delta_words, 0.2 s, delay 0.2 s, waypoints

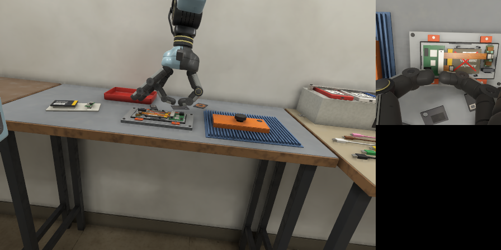R -19 206 672, -4 96 -26, -100 -1 9, 6, tips 0 -19 156, 30 123 158, 0 11 157, -30 121 160. Camera 254, 4 37 93, 100 -10 0

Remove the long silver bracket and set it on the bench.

R left 7 down 20 near 15 tipnear 1 ccw 1 open 6t500498501i500502499m500506503r500503497
